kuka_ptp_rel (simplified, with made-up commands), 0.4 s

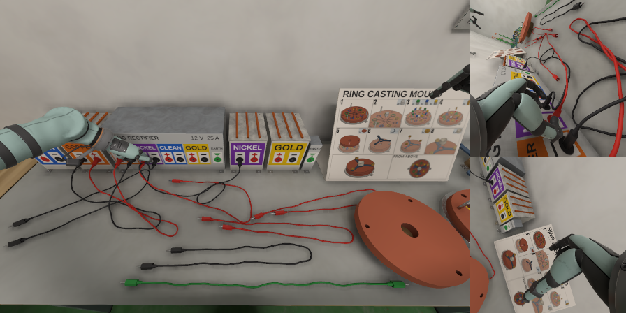R joints 112 111 -74 111 122 -86 28, 471 -409 343, 11 -27 -96, 93 36 0, 61, tips 13 -11 103, 13 89 104, 5 37 63. L joints 74 76 -70 80 146 -65 -78, 582 310 73, 33 0 -94, 9 100 4, 25, tips 13 -13 92, 13 -66 92, 5 -37 62. Torso joints 189. Base. Head 0 34. Camera 183 0 509, 70 0 -72, 0 -100 0

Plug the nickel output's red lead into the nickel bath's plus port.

R: GRIP(60.5)
L: PTP_REL {A1 -0.15, A2 1.86, A3 0.13, A4 3.49, A5 -0.82, A6 1.22, A7 1.32}
L: GRIP(42.0)
L: SET_thumb({thumb_x 0.6, thumb_y 3.5, thumb_z 4.2})
L: SET_index({index_x 0.1, index_y -3.3, index_z 4.1})
